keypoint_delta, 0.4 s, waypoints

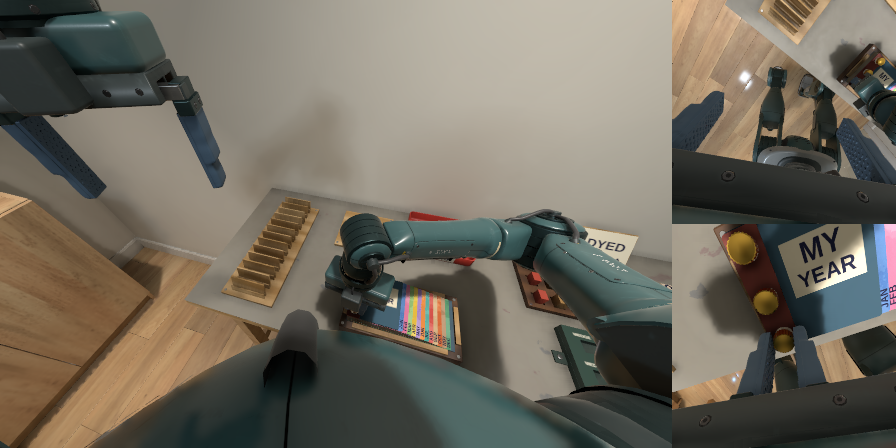R 40 450 195, 0 100 0, 91 0 -41, 19. L -184 132 189, 0 100 0, 99 0 14, 110. Base. Head -8 47. Camera 532, 0 73 69, 100 0 0

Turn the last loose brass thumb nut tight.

R499500499526500502475500500 L500500500 B500500500
